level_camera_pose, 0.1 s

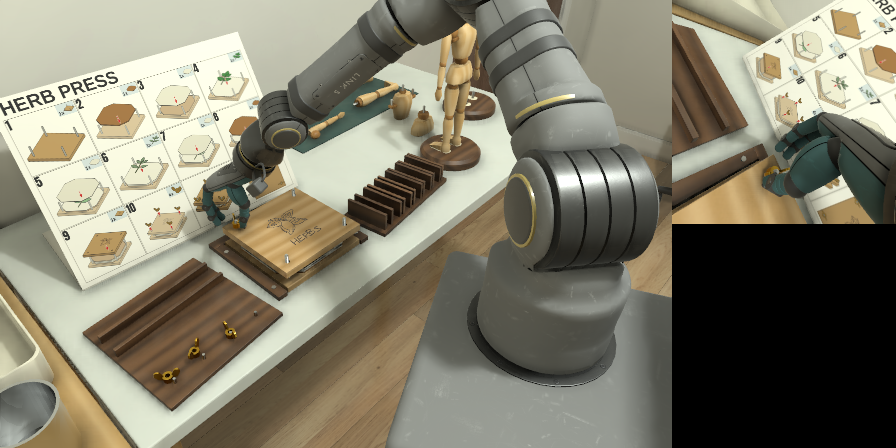R -185 529 696, 0 100 0, -94 0 34, 29, tips 11 19 105, 18 60 105, 4 61 105. Base. Camera 586, -2 61 79, 100 2 0
R454632424500600500406500534029t500500500i500500500m500500500 B500500500

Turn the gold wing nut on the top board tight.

R447632425500600500406500534030t501500500
